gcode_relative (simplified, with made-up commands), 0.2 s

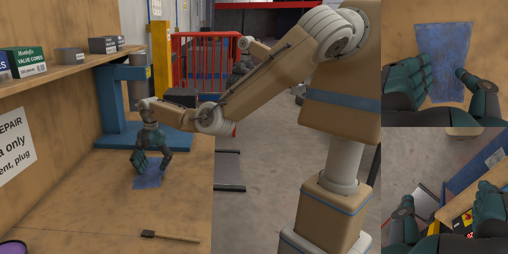R 662 -242 228, 0 0 -100, 0 100 0, 156, tips 0 -96 181, 43 93 184, 14 93 184, -14 93 184, -43 93 184. L 589 419 28, 2 1 -100, -72 -70 -2, 60, tips 0 42 179, 43 -44 183, 14 -44 183, -14 -44 183, -43 -44 183. Camera -265 893 596, 72 -58 -38, -63 -78 -1

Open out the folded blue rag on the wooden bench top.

T1 G91 G1 X0.4 Y0.2 Z-0.2
T2 G91 G1 X-0.8 Y-1.8 Z-0.1 A0.0 B0.0 C0.0 S28.2
T2 M100 (thumb) 0.0 -6.2 -1.2
T2 M100 (index) 0.0 6.1 -0.6
T2 M100 (middle) 0.0 6.1 -0.6
T2 M100 (ring) 0.0 6.1 -0.6
T2 M100 (little) 0.0 6.1 -0.6
